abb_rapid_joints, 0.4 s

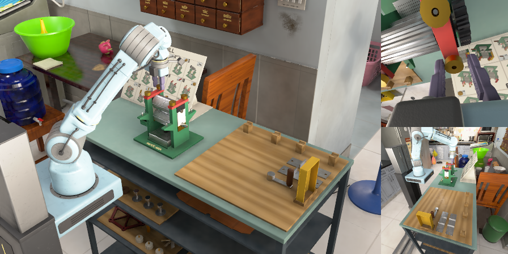R joints 48 40 74 105 -64 81 -157, 523 7 216, 0 0 -100, 11 99 0, 32. Torso joints 544. Base. Camera -562 -1096 955, 64 57 -52, 65 -76 -3
MoveAbsJ [47.7,39.7,73.9,104.9,-64.5,80.9,-157.2], vmax, fine, tool0;
g_MoveTo 31.7;
Set_torso [543.6];
Set_base [0.0,0.0,0.0];

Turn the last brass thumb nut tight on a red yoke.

MoveAbsJ [46.5,36.7,70.3,105.9,-60.0,77.5,-134.3], vmax, fine, tool0;
g_MoveTo 0.0;
Set_base [0.0,0.1,0.0];
